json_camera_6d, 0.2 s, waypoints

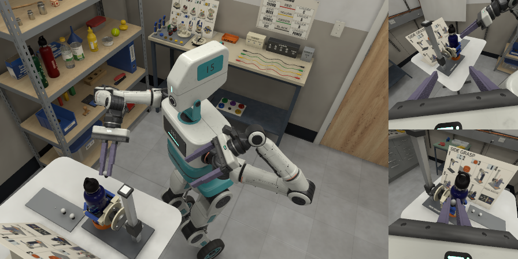R -326 158 1071, -11 99 -10, -99 -11 5, 17. L -9 148 1038, -82 50 27, -20 -70 68, 100. Base. Camera 1134, 4 -69 -72
{"right": {"position": [-0.326, 0.158, 1.071], "rotation": [-0.039, -0.107, -0.993, -0.993, -0.110, 0.051], "gripper": 0.017}, "left": {"position": [-0.009, 0.148, 1.038], "rotation": [-0.530, -0.504, -0.682, -0.204, -0.705, 0.679], "gripper": 0.100}, "base": [0.000, 0.000, 0.000]}

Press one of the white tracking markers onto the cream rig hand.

{"right": {"position": [-0.290, 0.177, 1.040], "rotation": [-0.039, -0.108, -0.993, -0.993, -0.108, 0.051], "gripper": 0.000}, "left": {"position": [-0.009, 0.149, 1.038], "rotation": [-0.529, -0.504, -0.683, -0.204, -0.705, 0.679], "gripper": 0.100}, "base": [0.000, 0.000, 0.000]}
